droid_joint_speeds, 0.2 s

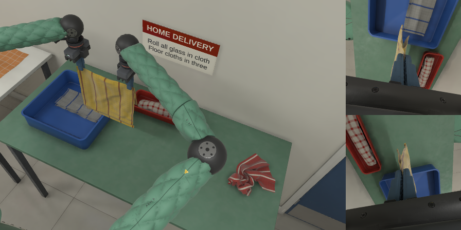R joints 108 22 -92 87 106 -96 -28, 812 27 1268, 0 -1 -100, -100 -6 0, 2. L joints 110 48 -94 97 104 -99 -37, 796 271 1268, 1 0 -100, 100 6 1, 2. Torso joints 714. Camera 116 -472 2140, 58 24 -78, 47 -88 8

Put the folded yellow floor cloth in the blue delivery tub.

[0.01, -0.31, 0.00, -0.18, 0.03, 0.03, 0.12, 0.97, 0.04, 0.26, -0.04, 0.01, -0.03, -0.06, -0.25, 0.97, -0.004]
